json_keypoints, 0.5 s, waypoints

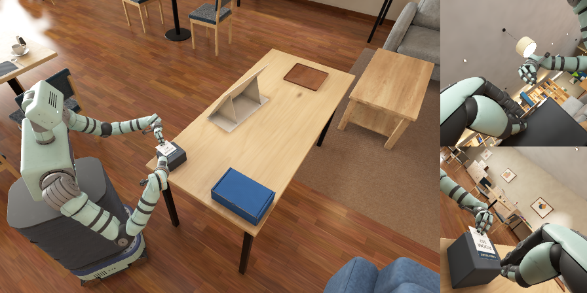R 494 -163 164, 20 42 -88, 38 80 47, 0, tips 12 33 104, 18 41 105, 4 41 105. L 527 52 77, 1 -88 -47, -1 47 -88, 1, tips 13 -33 104, 18 -46 106, 3 -47 106. Base. Camera 415 -977 1195, 27 60 -76, 91 -42 -1
{"right": {"points": [469.8, -213.5, 269.8, 490.2, -170.6, 159.2, 497.8, -154.7, 168.5], "thumb": [11.9, 33.3, 103.7], "index": [18.2, 40.7, 105.0], "middle": [3.9, 40.9, 105.0]}, "left": {"points": [525.8, 157.9, 133.4, 527.4, 57.0, 67.7, 527.5, 47.2, 86.1], "thumb": [13.0, -32.8, 104.5], "index": [17.8, -45.9, 105.8], "middle": [3.2, -46.7, 105.7]}, "base": [0.0, 0.0, 0.000]}

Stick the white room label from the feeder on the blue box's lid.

{"right": {"points": [470.0, -214.3, 269.6, 490.4, -171.5, 159.0, 498.1, -155.6, 168.3], "thumb": [12.6, 36.0, 102.7], "index": [18.1, 40.3, 104.5], "middle": [3.9, 40.6, 104.9]}, "left": {"points": [524.4, 160.9, 142.1, 526.1, 59.9, 76.6, 526.2, 50.4, 94.3], "thumb": [14.0, -45.3, 99.0], "index": [17.0, -35.1, 100.8], "middle": [3.3, -41.5, 103.3]}, "base": [-0.1, 0.1, 0.000]}
